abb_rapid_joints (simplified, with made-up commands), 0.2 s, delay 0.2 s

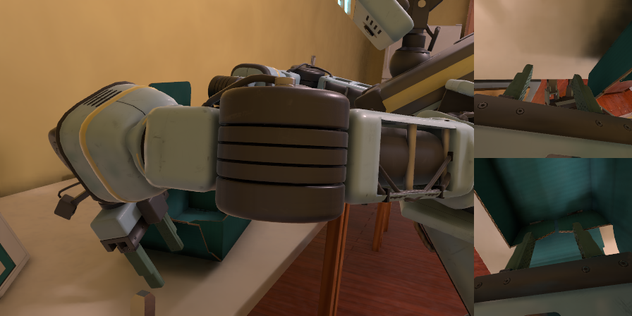R joints 135 26 -98 99 99 -86 -19, 515 -93 866, 1 0 -100, 100 1 1, 61. L joints 138 62 -110 96 -55 89 -151, 459 317 851, -35 -36 -86, 4 -93 37, 62. Torso joints 304. Base. Camera 197 850 1135, 28 -94 -21, -95 -30 6
T_ROB_R: MoveAbsJ [134.6,26.4,-97.8,98.6,98.8,-85.6,-19.3], v10, fine, tool0;
T_ROB_R: g_MoveTo 61.1;
T_ROB_L: MoveAbsJ [137.8,61.8,-110.1,96.3,-54.5,88.5,-151.3], v10, fine, tool0;
T_ROB_L: g_MoveTo 62.4;
Set_torso [303.6];
Set_base [0.0,0.0,0.0];

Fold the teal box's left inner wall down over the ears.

T_ROB_R: MoveAbsJ [134.1,26.6,-98.3,99.1,98.3,-85.2,-19.1], v20, fine, tool0;
T_ROB_R: g_MoveTo 61.3;
T_ROB_L: MoveAbsJ [137.6,61.5,-110.0,96.0,-54.6,88.3,-151.3], v10, fine, tool0;
